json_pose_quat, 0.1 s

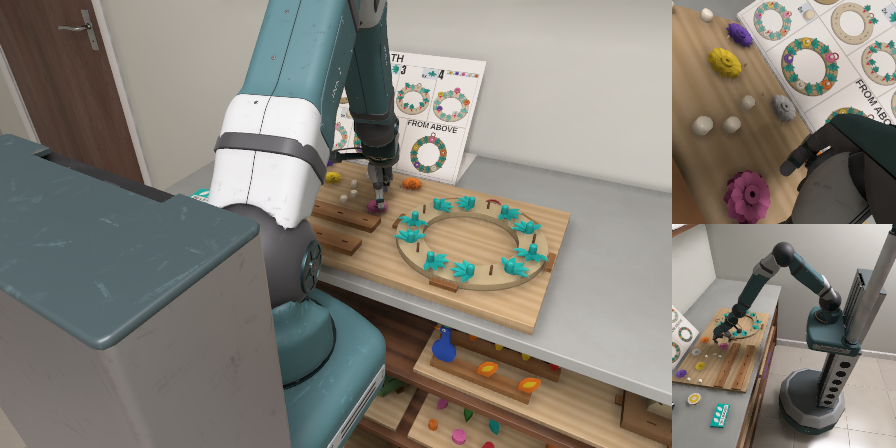R 620 159 57, 3 -8 -100, 93 36 0, 36, tips 15 11 124, 15 82 125, 6 44 74. Base. Camera -195 -259 595, 69 46 -56, 54 -84 -3
{"arm": {"position": [0.620, 0.159, 0.057], "rotation": [0.034, 0.566, 0.824, -0.023], "gripper": 0.036, "thumb": [0.015, 0.011, 0.124], "index": [0.015, 0.082, 0.125], "middle": [0.006, 0.044, 0.074]}, "base": [0.000, 0.000, 0.000]}

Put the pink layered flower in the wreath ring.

{"arm": {"position": [0.618, 0.164, 0.055], "rotation": [0.034, 0.562, 0.826, -0.023], "gripper": 0.037, "middle": [0.006, 0.043, 0.074]}}
